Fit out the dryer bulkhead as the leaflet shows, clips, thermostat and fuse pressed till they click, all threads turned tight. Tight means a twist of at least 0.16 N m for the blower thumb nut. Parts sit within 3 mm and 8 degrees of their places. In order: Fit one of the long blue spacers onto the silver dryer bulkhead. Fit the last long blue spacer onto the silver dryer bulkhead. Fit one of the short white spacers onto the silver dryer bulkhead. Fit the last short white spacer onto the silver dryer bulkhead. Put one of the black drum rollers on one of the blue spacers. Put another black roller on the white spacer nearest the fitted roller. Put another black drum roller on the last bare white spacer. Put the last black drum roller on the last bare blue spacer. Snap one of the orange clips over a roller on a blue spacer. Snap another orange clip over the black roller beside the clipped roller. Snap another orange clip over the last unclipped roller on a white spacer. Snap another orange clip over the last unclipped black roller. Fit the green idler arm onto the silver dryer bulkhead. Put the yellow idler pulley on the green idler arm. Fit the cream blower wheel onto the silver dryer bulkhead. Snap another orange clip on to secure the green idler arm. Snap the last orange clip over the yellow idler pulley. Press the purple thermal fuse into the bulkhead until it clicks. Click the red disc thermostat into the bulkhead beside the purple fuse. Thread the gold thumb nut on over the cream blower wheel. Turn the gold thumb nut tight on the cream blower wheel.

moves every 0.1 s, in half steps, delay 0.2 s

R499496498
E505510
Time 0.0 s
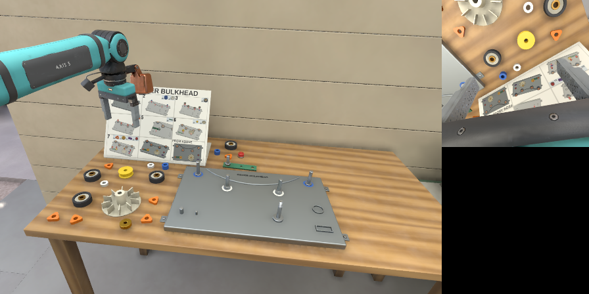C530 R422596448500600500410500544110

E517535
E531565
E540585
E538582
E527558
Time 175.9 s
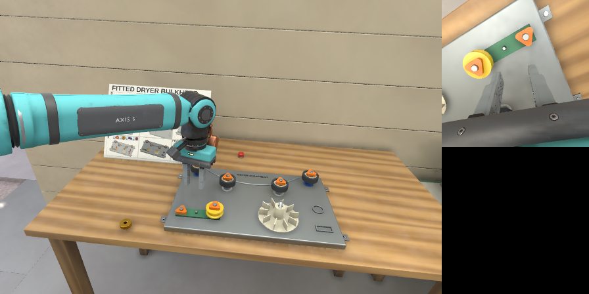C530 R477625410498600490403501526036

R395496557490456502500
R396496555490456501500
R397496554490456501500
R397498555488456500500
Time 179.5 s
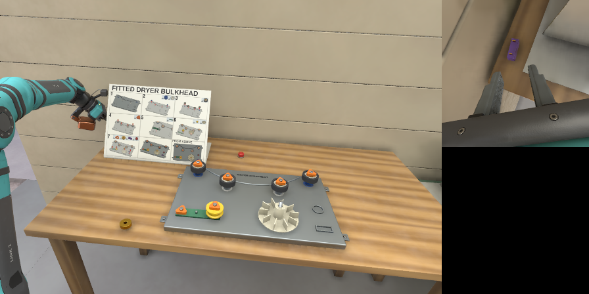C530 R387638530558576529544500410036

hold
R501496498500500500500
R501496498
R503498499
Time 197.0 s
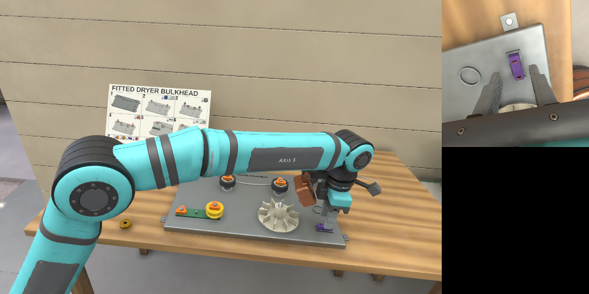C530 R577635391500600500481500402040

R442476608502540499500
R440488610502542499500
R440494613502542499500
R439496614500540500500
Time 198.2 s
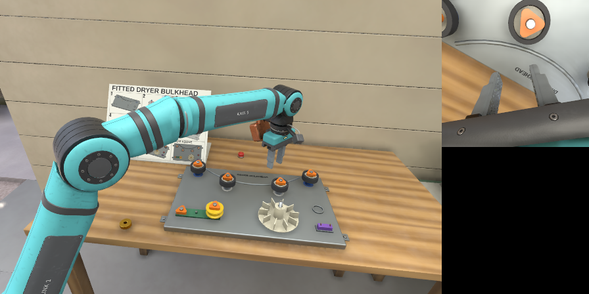C530 R548629448500600500420500440040

R438498612503542499500
R438502612500542500500
R439510611500540500500
R443520607500538500500
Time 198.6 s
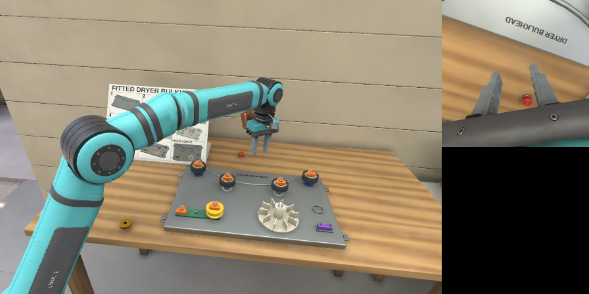C530 R537630468500600500408500462040

R451532592502536501500
R460540571502530500500
R476540544502522500500
R487534522502514500500
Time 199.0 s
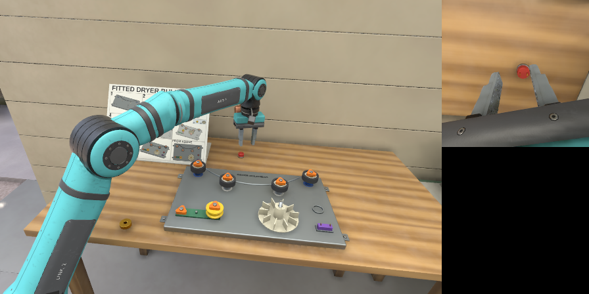C530 R528634486500600500401500484040

R493520507
hold
hold
hold
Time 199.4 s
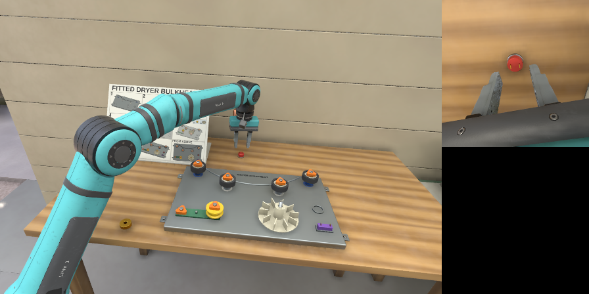C530 R526641491500600500400500493040

hold
R500514498
R500532498
R500544498
R498540498
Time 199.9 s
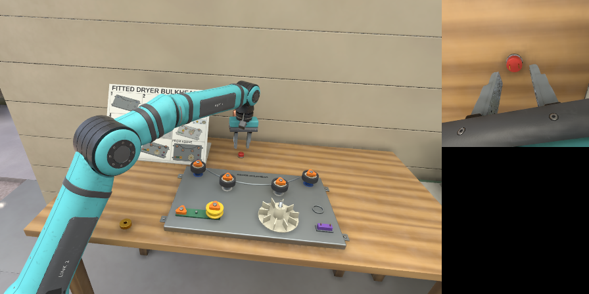C530 R526642490500600501400500493040

R498526498500500498500
R496514498
hold
hold
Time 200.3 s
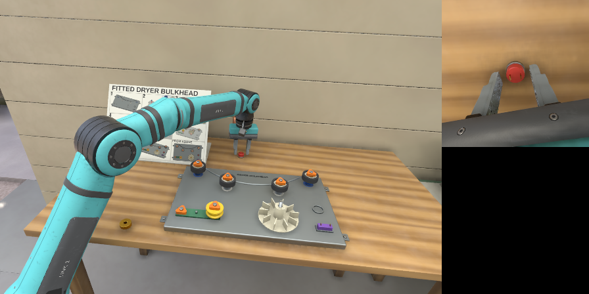C530 R526649490500600500400500493040

hold
R498496500500500500460
hold
hold
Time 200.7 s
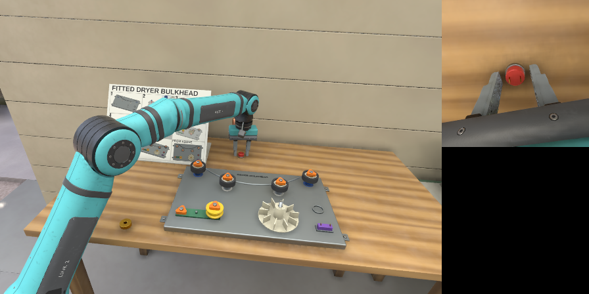C530 R526650490500600500400500493038

hold
R498484500
R498466500
R503438492
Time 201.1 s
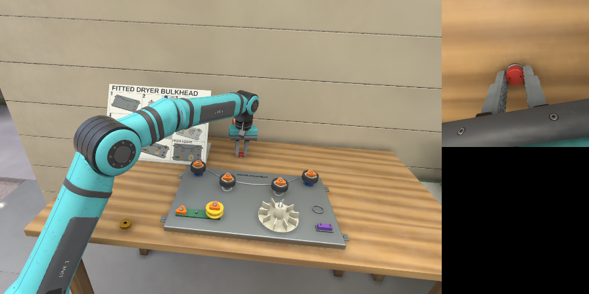C530 R526649490500600500400500493023

R510414479
R525410456500502500500
R543424429
R559452408
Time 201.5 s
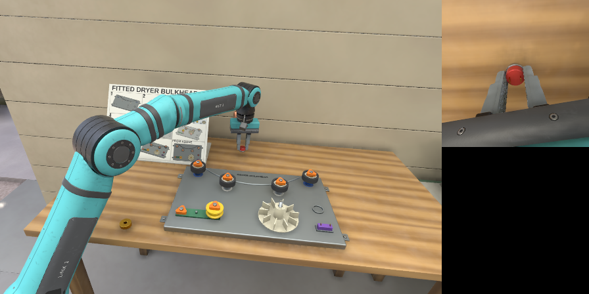C530 R528637487500600500400500493023

R565474398498502500500
R567486394
R567492394
R566496394500502500500
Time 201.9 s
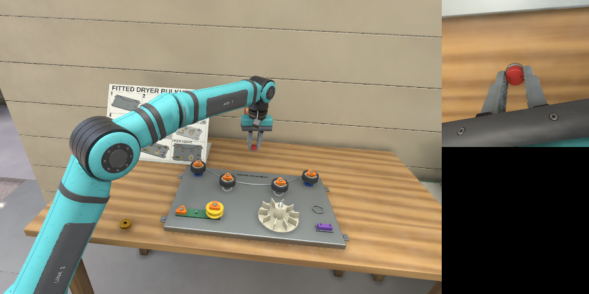C530 R539631470500600500400500494023

R566496394
R568496394500504498500
R567494393
R567494393
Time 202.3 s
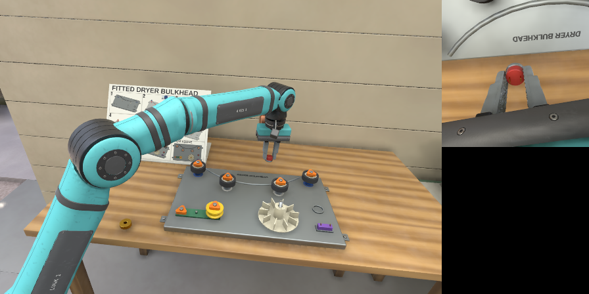C530 R551631452500600500400500495023

R566496395498502500500
R568498394
R568500394500502500500
R567504394500502500500
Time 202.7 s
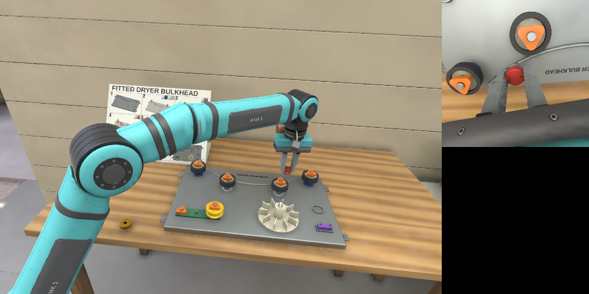C530 R565631431500600500400500497023

R565510396500504498500
R558520405
R550530421
R533534442
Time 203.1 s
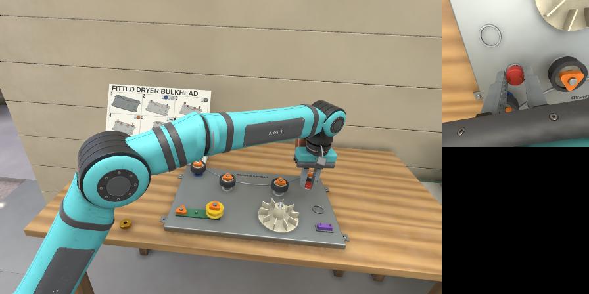C530 R576634415500600501400500499023

R518534466
R506526486
hold
hold
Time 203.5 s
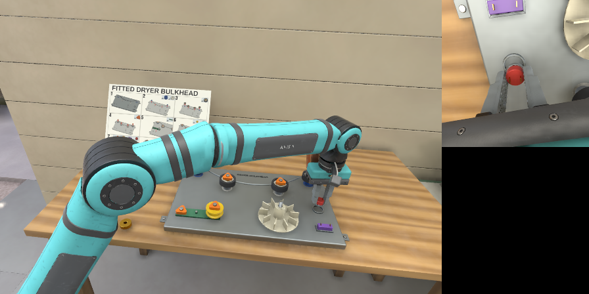C530 R581640407500600500400500499023

R498496498
hold
hold
R498504500
